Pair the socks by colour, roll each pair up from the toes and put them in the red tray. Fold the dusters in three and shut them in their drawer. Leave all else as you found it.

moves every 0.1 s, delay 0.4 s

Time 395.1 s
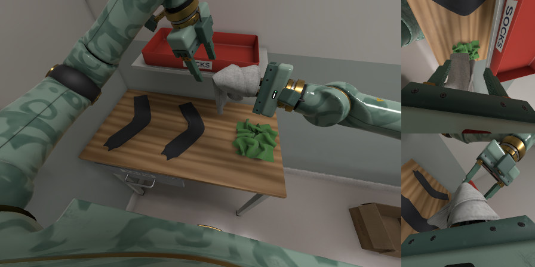C554 R516556332415507553508403525006e619545260 L501558346535593515545470584070e428552318 E511554

R501496499517499492500e500503497
R501496499517500492500e500507499
R501497499516500493500e500507498
R501497499514500494500
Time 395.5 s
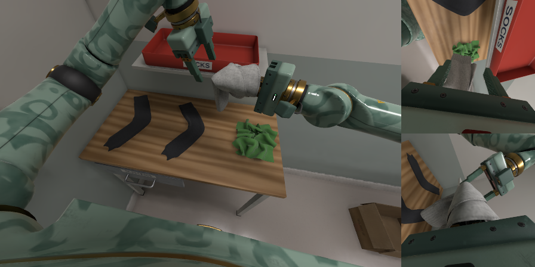C554 R516555331415505553495400501006e619547259 L501559346535593515545470584070e428552318 E511554

R500498499511500495500
R500498499509500496500
R500498499
R500499499502500499500
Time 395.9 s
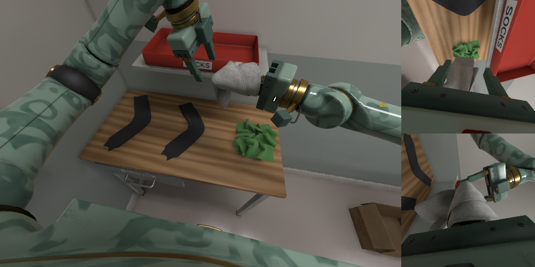C554 R516554331416502553483404477006e619550258 L501558346535593515545470584070e428552318 E511554

hold
hold
R500499500
hold
